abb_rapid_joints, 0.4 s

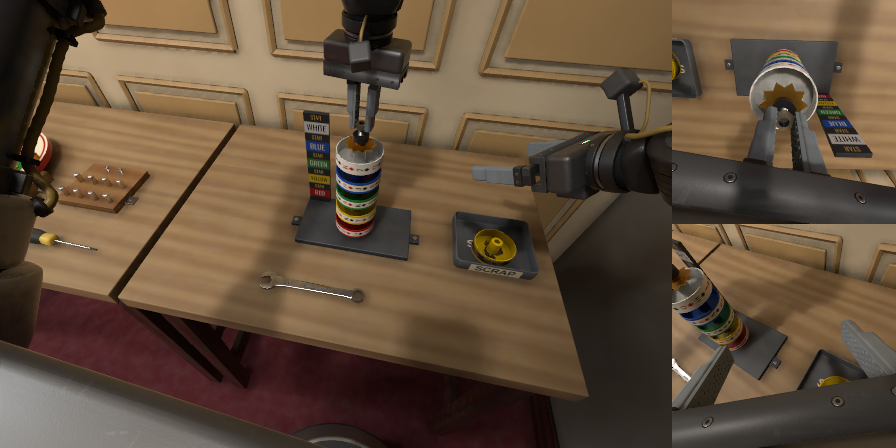R joints 87 48 -68 126 -60 -20 -62, 563 -139 259, 59 57 -57, 69 -72 0, 109. L joints 128 4 -121 78 -72 43 152, 572 96 285, 0 0 -100, 15 99 0, 16. Torso joints 696. Base. Head 15 50. Camera 125 20 567, 62 17 -77, 26 -97 0
T_ROB_R: MoveAbsJ [86.6,47.8,-68.1,125.8,-59.6,-20.1,-62.5], vmax, fine, tool0;
T_ROB_R: g_MoveTo 109.3;
T_ROB_L: MoveAbsJ [128.1,4.0,-121.1,77.8,-71.8,42.7,151.6], vmax, fine, tool0;
T_ROB_L: g_MoveTo 16.0;
Set_torso [695.9];
Set_base [0.0,0.0,0.0];
Set_head [14.9,50.2];

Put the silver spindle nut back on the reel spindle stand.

T_ROB_L: MoveAbsJ [127.5,4.2,-120.8,78.2,-71.5,42.0,152.0], vmax, fine, tool0;
T_ROB_L: g_MoveTo 0.0;
